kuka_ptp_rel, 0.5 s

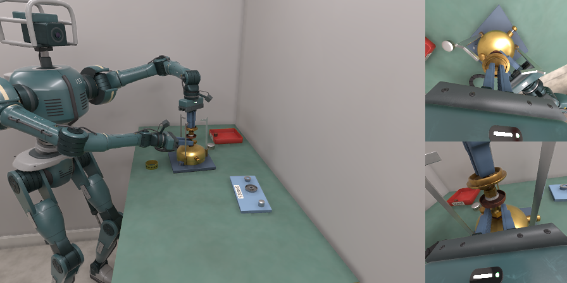R joints 72 -12 -102 69 -13 -30 -84, 497 307 106, 58 79 -21, 81 -59 0, 22. L joints 116 52 -115 88 -74 87 22, 503 314 187, 0 0 -100, -19 -98 0, 8. Torso joints 408. Base. Camera 1127 -662 590, -43 82 -38, 88 48 4

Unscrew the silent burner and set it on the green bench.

R: PTP_REL {A1 -0.18, A2 -0.06, A3 0.00, A4 -0.18, A5 -0.21, A6 0.09, A7 0.05}
R: GRIP(0.2)
L: PTP_REL {A1 3.21, A2 -1.12, A3 -5.11, A4 0.05, A5 2.33, A6 -2.39, A7 63.29}
L: GRIP(0.0)
SET_torso({t1 1.1})
